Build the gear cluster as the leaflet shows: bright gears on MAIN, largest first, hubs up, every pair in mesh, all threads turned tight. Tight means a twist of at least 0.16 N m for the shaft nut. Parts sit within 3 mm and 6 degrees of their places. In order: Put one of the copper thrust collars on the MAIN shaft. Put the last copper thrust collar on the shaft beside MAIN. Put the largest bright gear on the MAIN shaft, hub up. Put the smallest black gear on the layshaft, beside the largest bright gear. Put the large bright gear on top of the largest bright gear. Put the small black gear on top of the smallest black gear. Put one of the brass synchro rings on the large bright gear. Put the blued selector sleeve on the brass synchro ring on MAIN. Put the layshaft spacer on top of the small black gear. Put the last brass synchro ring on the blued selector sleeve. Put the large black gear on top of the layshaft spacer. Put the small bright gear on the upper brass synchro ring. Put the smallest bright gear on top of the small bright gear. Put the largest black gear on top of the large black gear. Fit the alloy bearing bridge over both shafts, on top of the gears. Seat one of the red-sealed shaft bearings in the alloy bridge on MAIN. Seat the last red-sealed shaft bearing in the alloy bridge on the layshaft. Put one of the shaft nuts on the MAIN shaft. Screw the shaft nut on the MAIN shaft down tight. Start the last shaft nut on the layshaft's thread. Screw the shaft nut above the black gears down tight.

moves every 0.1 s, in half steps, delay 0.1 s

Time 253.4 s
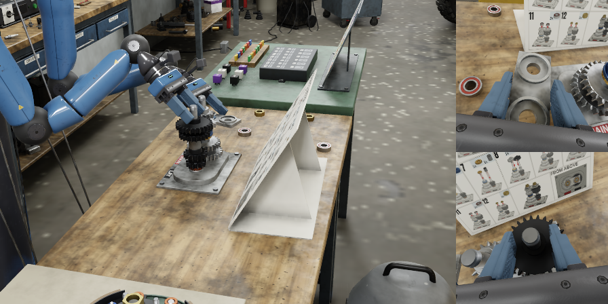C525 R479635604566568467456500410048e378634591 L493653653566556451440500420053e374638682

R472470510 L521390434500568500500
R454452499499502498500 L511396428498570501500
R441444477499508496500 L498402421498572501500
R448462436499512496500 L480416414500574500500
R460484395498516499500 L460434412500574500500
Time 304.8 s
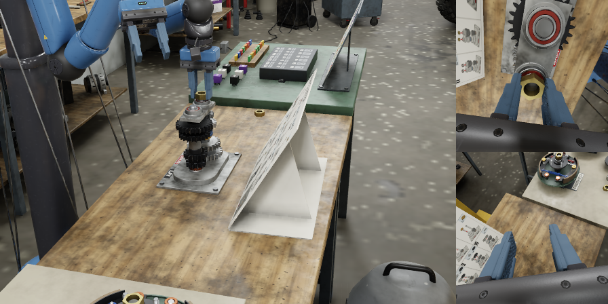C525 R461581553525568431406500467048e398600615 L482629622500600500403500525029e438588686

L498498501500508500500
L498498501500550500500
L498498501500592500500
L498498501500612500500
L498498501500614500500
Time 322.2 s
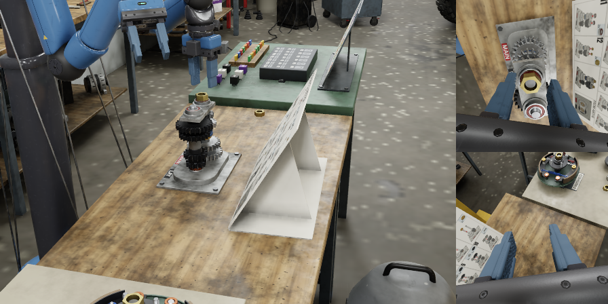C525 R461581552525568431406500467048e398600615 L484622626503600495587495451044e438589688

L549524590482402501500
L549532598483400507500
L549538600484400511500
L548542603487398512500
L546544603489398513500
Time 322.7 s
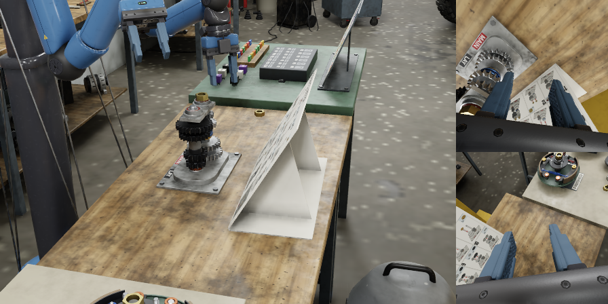C525 R461581553525568431406500467048e398600615 L499631655509598483586501551050e433598710

L544546602492398517500
L541548601493400519500
L541548599497400518500
L539550599499398517500
L538552595501398516500
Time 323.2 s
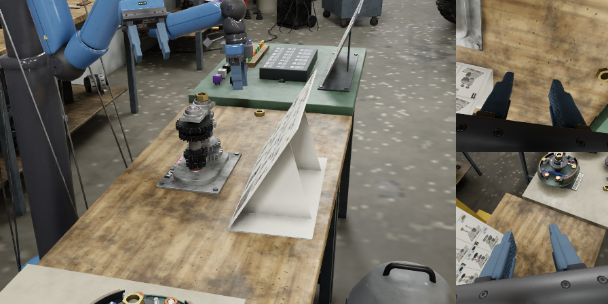C525 R461581553525568431406500467048e398600615 L510643680508599485515514598050e432599717

L537554593504398515500
L536556592506398515500
L536558590508400514500
L534558582510406512500
L532554574509414508500
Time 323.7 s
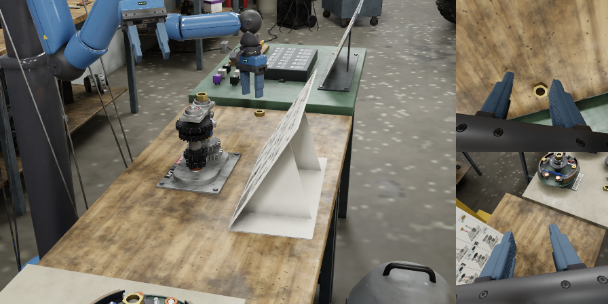C525 R461581553525568431406500467048e398600615 L519659705503600495427505568050e438598721

L527544557507434504500
L519530536505456503500
L509514518502478501500
L504504505502492499500
hold
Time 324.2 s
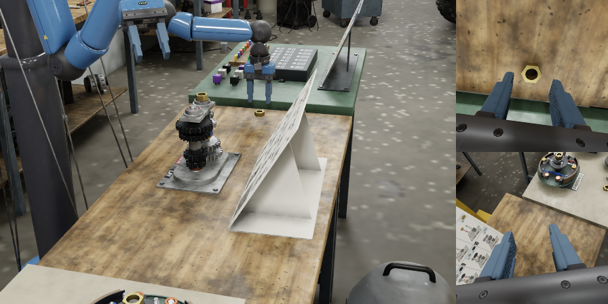C525 R461581553525568431406500467048e398600615 L525668717500600500404500529050e446595723

L499498498
L500498500500504500500
L500506500500516500500
L500514500500532500500
L498524501500546500500
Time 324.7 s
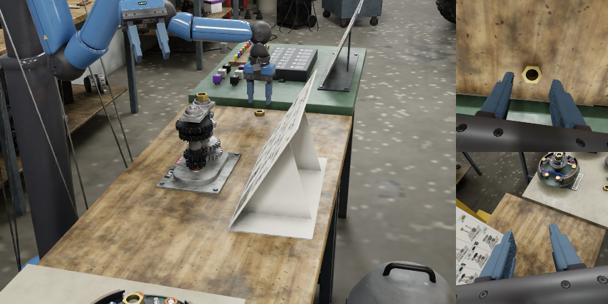C525 R461581553525568431406500467048e398600615 L525669716500600500407500536050e447595723

L499530502500554500500
L501532502500542500500
L500532500500522500500
L498526501
L500518500500500500460
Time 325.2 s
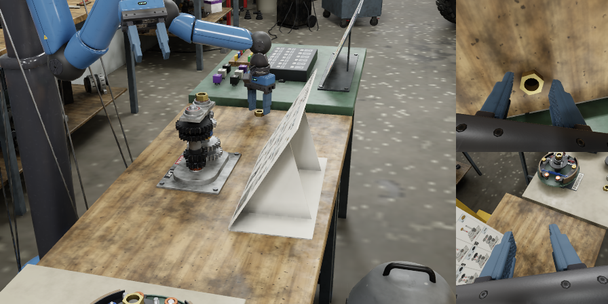C525 R461581553525568431406500467048e398600615 L525677717500600500425500566050e449594723

L500508500499500498460
L500502500499500498460
hold
L500498500500500500465
hold
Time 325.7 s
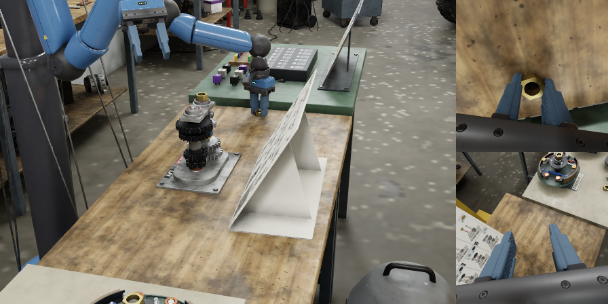C525 R461581553525568431406500467048e398600615 L525679717501600500425500566029e449594723

L499498498
L499482496500496500500
L497464488500492500500
L492452459500484500500
L485446425501476502500
L482446401501476502500
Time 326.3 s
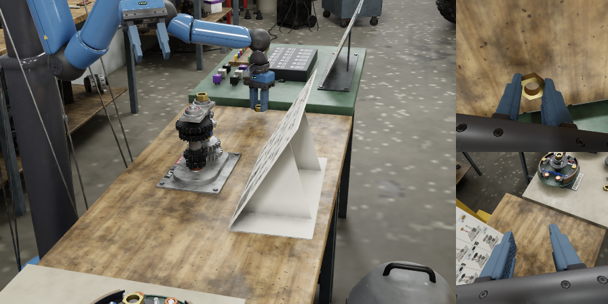C525 R461581553525568431406500467048e398600615 L524672712501600500420501561029e446595722

L481448391498478501500
L478450388498478501500
L478450386498480501500
L478450386500480500500
L476450388500480500500
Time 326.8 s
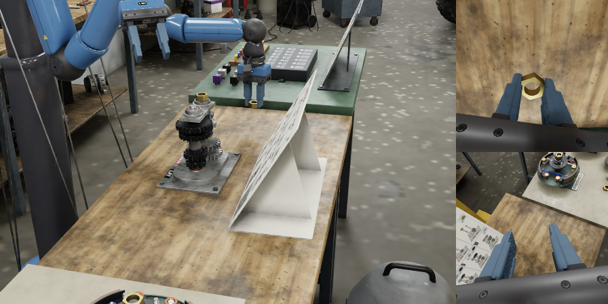C525 R461581553525568431406500467048e398600615 L519658683500600500409500542029e444595713

L475452389498482501500
L474450387498482501500
L474450387500480500500
L473448389500480500500
L469446392498480501500
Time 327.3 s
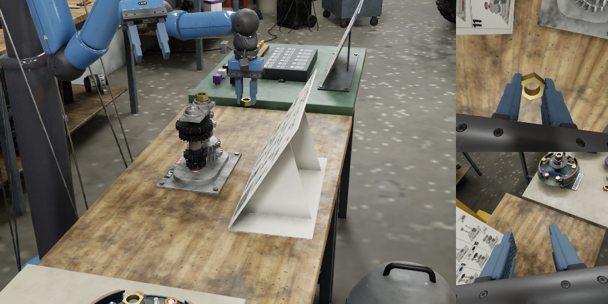C525 R461581553525568431406500467048e398600615 L512644652501600500403500525029e447590699

L464446394498478501500
L460444395500478500500
L454444399500476500500
L442446404498472501500
L431452411498470501500
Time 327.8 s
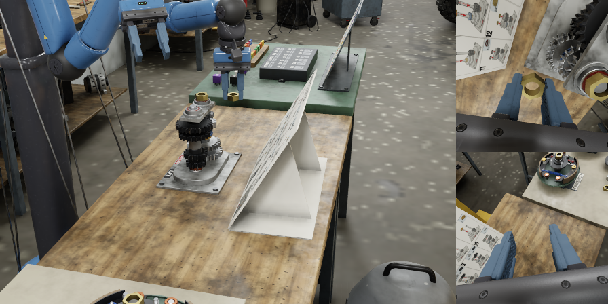C525 R461581553525568431406500467048e398600615 L501629622501600501400501504029e449581682

L421468427500472500500
L415486443500474500500
L430502460498478501500
L451508474499486502500
L476506488501494502500
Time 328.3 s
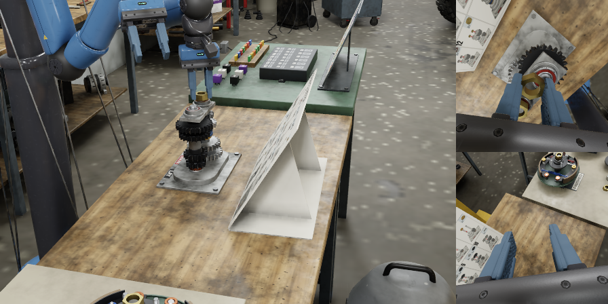C525 R461581553525568431406500467048e398600615 L481623604501600500402501479029e442578672

L495502497500498500500
hold
hold
L497500505
L494504508
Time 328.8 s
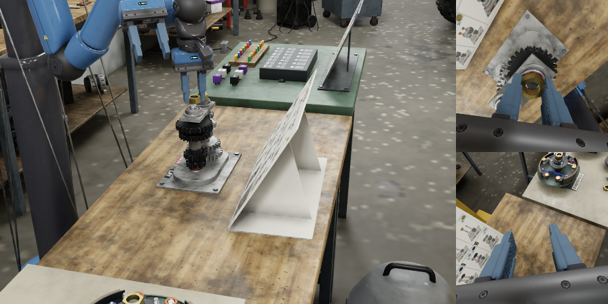C525 R461581553525568431406500467048e398600615 L478624602500600500403500476029e440578672

L494506510
L496506509
L498510507
L499512502
L500514500
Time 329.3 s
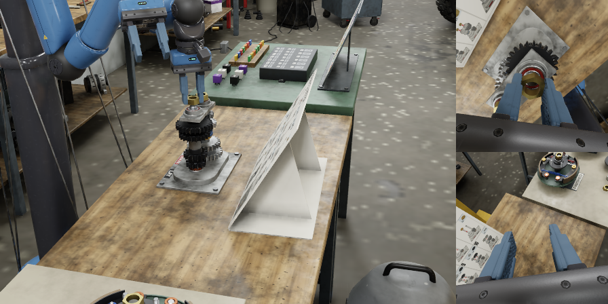C525 R461581553525568431406500467048e398600615 L477626604500600500403500476029e439580674

L500512500500502500500
L500508500500516500500
L500504500500530500500
L500504500500536500500
L500504500500534500500
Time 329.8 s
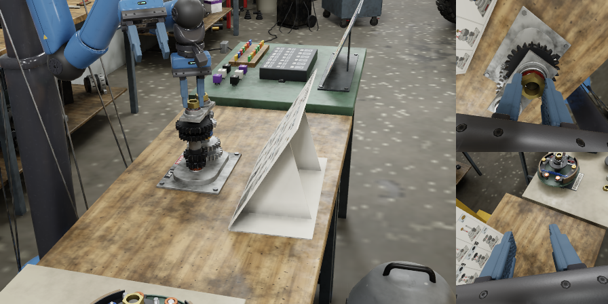C525 R461581553525568431406500467048e398600615 L477628604500600500401500487029e439580674

L498504501500522500500
hold
hold
L500498500
L500494500
L500492500
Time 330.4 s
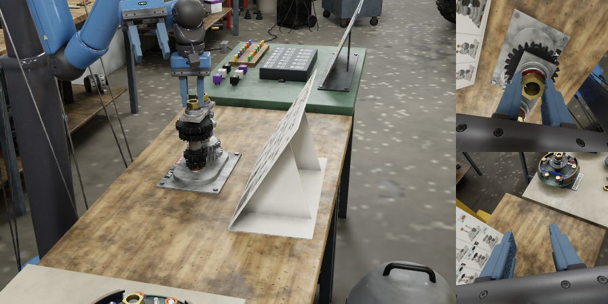C525 R461581553525568431406500467048e398600615 L477628604500600500400500503029e439580674

hold
hold
L498496501500548500500
L498498501500596500500
L498498501500612500500
L498498501501612502500
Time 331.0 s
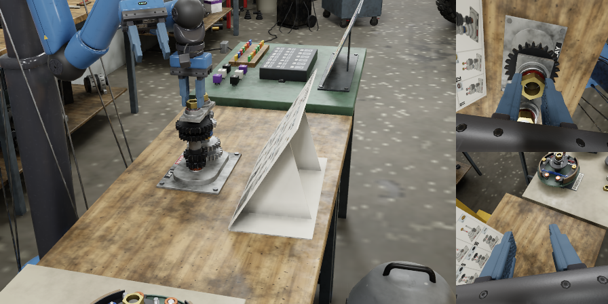C525 R461581553525568431406500467048e398600615 L477628604500600500407500538029e439580674

L498498501501612502500
L498498501500614500500
L498498501500614500500
L498498501500612500500
L498498501500612500500
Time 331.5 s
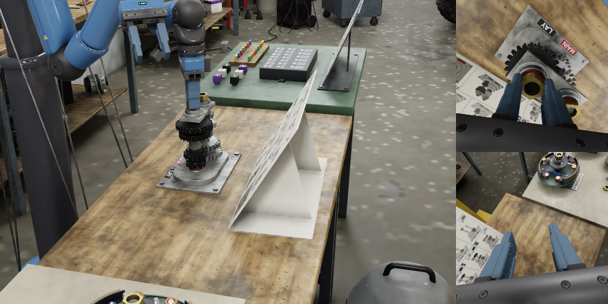C525 R461581553525568431406500467048e398600615 L477628604500600500489500599029e439580674

L498498501500614500500
L498498501500614500500
L498498501500612500500
L499498502500612500500
L499498502500614500500
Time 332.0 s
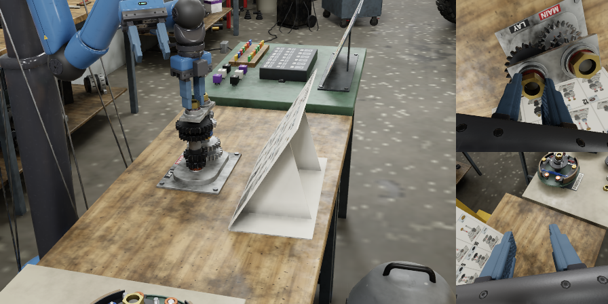C525 R461581553525568431406500467048e398600615 L477628604500600500581500558029e439580674

L499498502502612499500
L499498502500612500500
L499498502500614500500
L499498502500614500500
L499498502500612500500
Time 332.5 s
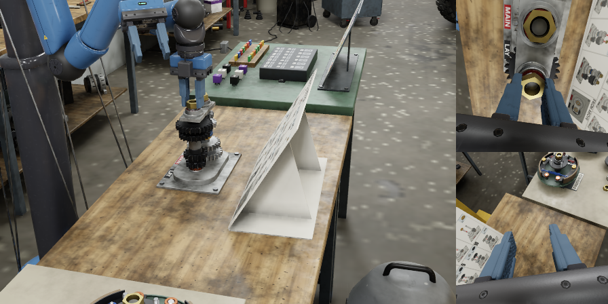C525 R461581552525568431406500467048e398600615 L477628604500600500590500456029e439580674

L499498502500612500500
L501498502500612500500
L501498502500614500500
L500498500500614500500
L500498500500612500500
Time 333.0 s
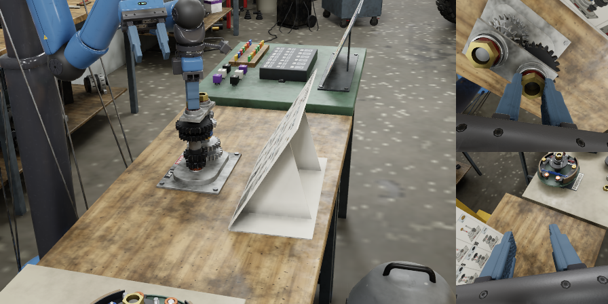C525 R461581553525568431406500467048e398600615 L477628604500600500505500400029e439580674

L500498500500612500500
L500498500500606500513
L500498500500566500500
hold
hold
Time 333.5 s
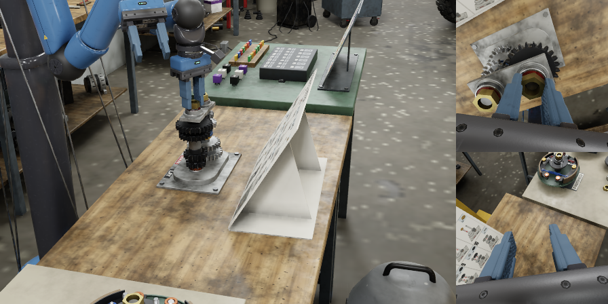C525 R461581553525568431406500467048e398600615 L477628604500600500424500435029e439580674

L500498500500500500500
hold
L498500501500492500500
L498500501500452500500
L500500500500408500500
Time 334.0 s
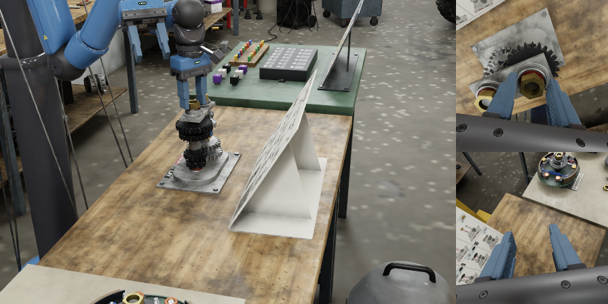C525 R461581553525568431406500467048e398600615 L477628604500600500424500435042e439580674

L501500502500388500500
L501500502500386500500
L500500500500386500500
L500500500500386500500
L498498501500384500500
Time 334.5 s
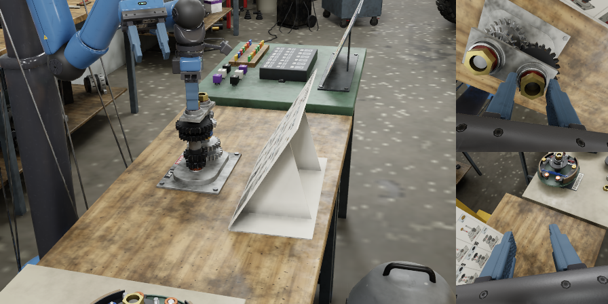C525 R461581553525568431406500467048e398600615 L477628604500600500513500401042e439580674

L498500501500384500500
L500500500500386500500
L500500500500386500500
L500498500500386500500
L500500500500384500500
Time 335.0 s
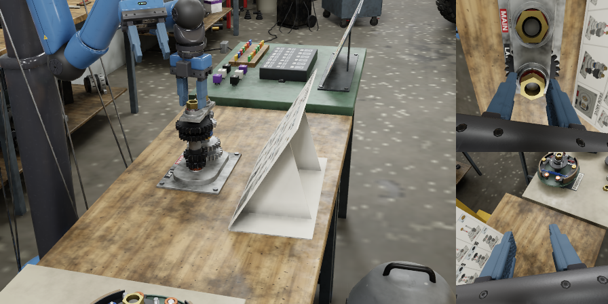C525 R461581553525568431406500467048e398600615 L477628604500600500594500465042e439580674

L500500500500384500500
L500498500500386500500
L498498501500386500500
L498500501500384500500
L500500500500384500500
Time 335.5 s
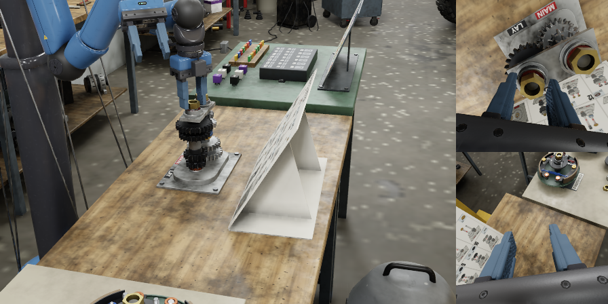C525 R461581553525568431406500467048e398600615 L477628604500600500574500567042e439580674

L500500500500386500500
L500500500500386500500
L501500502500384500500
L500498500500384500500
L500498500498386501500
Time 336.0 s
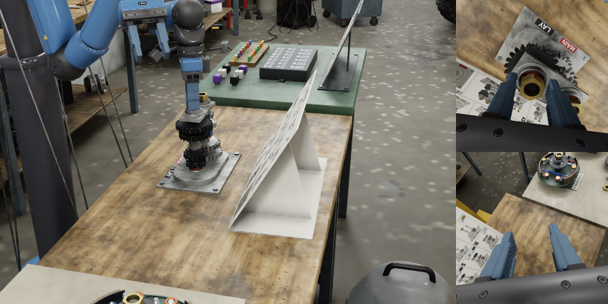C525 R461581553525568431406500467048e398600615 L477628604500600500474500597042e439580674

L500498500498386501500
L500500500500392500460
L500500500500434500460
L498500501500478500460
L498500501500496500460
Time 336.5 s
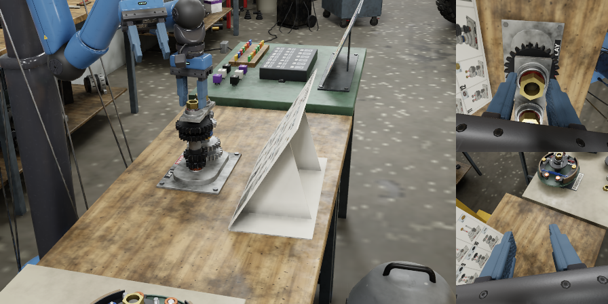C525 R461581553525568431406500467048e398600615 L477628604500600500407500537039e439580674

hold
hold
L498500501500508500500
L498500501500548500500
L498500501500592500500
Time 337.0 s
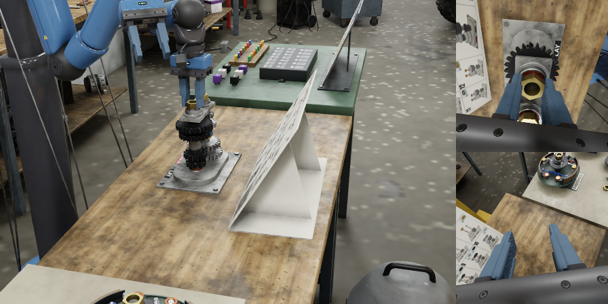C525 R461581553525568431406500467048e398600615 L477628604500600500409500542029e439580674

L498500501500612500500
L498500501500616500500
L498500501500616500500
L498500501500614500500
L498500501500614500500
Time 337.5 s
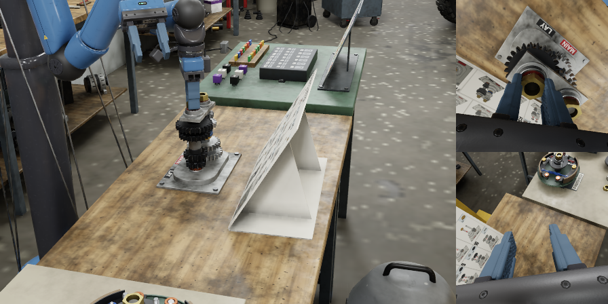C525 R461581553525568431406500467048e398600615 L477628604500600500491500600029e439580674

L498500501500616500500
L498500501500616500500
L498500501500614500500
L498500501500616500500
L498500501500616500500
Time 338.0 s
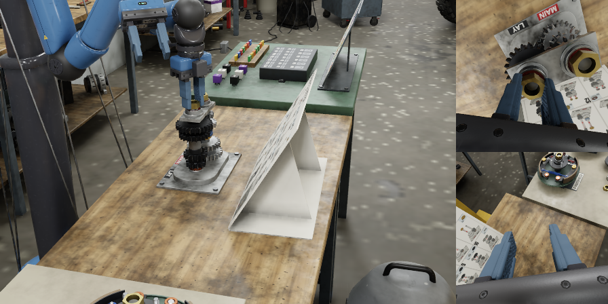C525 R461581553525568431406500467048e398600615 L477628604500600500584500554029e439580674

L498500501500614500500
L498500501500616500500
L498500501500616500500
L498500501500614500500
L498500501500614500500
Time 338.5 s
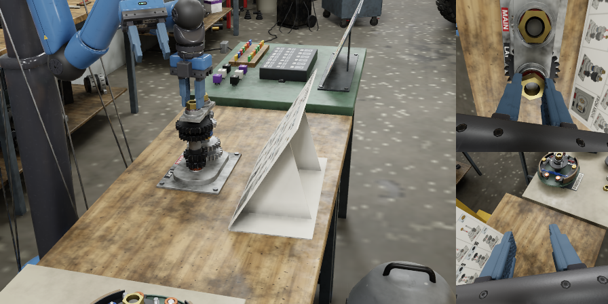C525 R461581553525568431406500467048e398600615 L477628604500600500587500450029e439580674

L498500501500616500500
L498500501500616500500
L498500501500616500500
L498500501500614500500
L498500501500614500500
